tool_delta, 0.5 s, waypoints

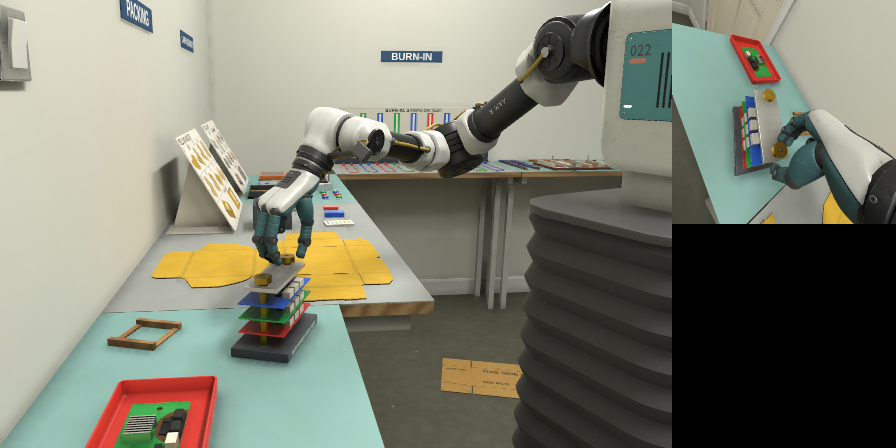R -79 263 926, 0 100 2, -76 1 -64, 36, tips 15 21 124, 23 72 125, 7 72 125, -10 40 65, -21 39 59. Base. Camera 1190, 0 22 97, 100 0 0

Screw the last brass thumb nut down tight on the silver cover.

R501502499498501458501t500500500i500500500r500500500l500500500 B500500500
